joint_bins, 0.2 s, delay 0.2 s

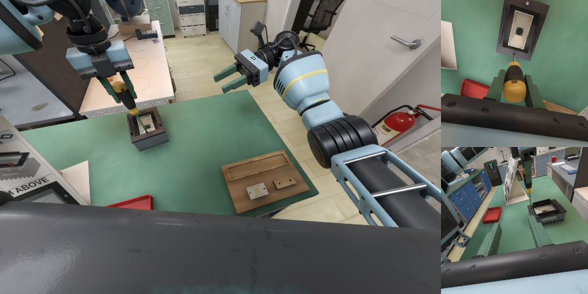R joints 91 0 -29 42 -74 102 -75, 566 27 247, -45 85 -26, 88 47 0, 50. L joints 135 51 -102 97 -75 95 77, 500 296 236, 0 1 -100, 52 -85 -1, 33. Torso joints 448. Base. Head 4 55. Camera 161 5 491, 58 4 -82, 6 -100 0

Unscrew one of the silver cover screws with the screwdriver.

128 128 128 128 128 128 128 116 134 126 120 126 132 125 204 1 128 128 128 128 128 128
